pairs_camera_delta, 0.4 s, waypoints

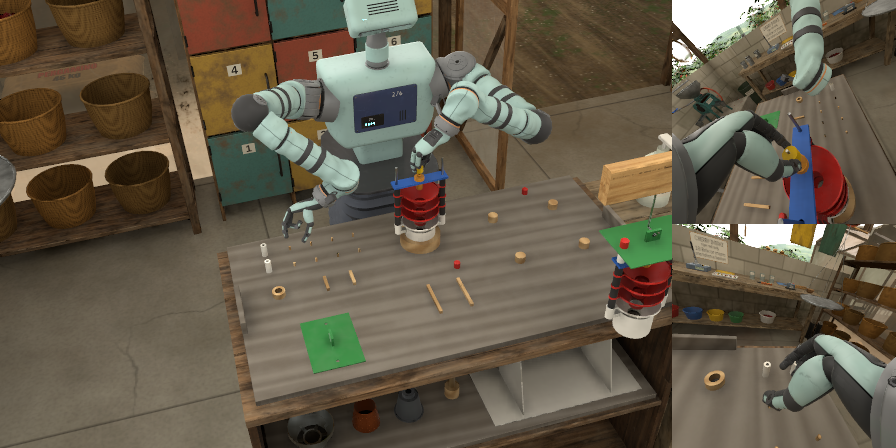R -106 32 1898, -18 97 15, -93 -22 28, 23, tips 12 15 104, 13 63 105, 5 37 62. L 211 -145 1845, -10 65 75, 72 -47 50, 8, tips 13 -25 104, 13 -55 106, 5 -36 56. Base. Camera 1306, -8 -78 -62

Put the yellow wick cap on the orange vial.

R: position x=-57 y=+35 z=+31 rotation rx=-2.9 ry=+21.1 rz=+14.4 grip=+1 thumb thumb_x=+0 thumb_y=+0 thumb_z=+0 middle middle_x=+0 middle_y=+0 middle_z=+0 | L: position x=+0 y=+2 z=+1 rotation rx=-0.1 ry=+0.0 rz=-0.1 grip=-8 thumb thumb_x=+1 thumb_y=-6 thumb_z=-1 index index_x=+1 index_y=+6 index_z=-1 middle middle_x=+0 middle_y=+0 middle_z=+0 | base forward=+0 left=+0 turn_left=+0.0
